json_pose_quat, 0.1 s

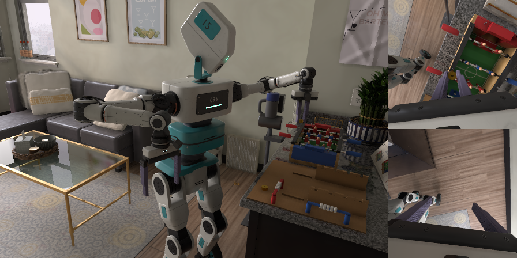R 287 -389 78, 0 0 -100, 0 -100 0, 128. L 303 527 165, 0 0 -100, 60 80 0, 25. Base. Camera 1098 -936 655, -71 62 -34, 65 76 2
{"right": {"position": [0.287, -0.389, 0.078], "rotation": [0.000, 1.000, 0.000, 0.000], "gripper": 0.128}, "left": {"position": [0.303, 0.527, 0.165], "rotation": [0.001, -0.314, -0.949, -0.001], "gripper": 0.025}, "base": [0.000, 0.000, 0.000]}

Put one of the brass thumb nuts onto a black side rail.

{"left": {"position": [0.303, 0.527, 0.144], "rotation": [0.002, -0.314, -0.949, -0.001], "gripper": 0.000}}
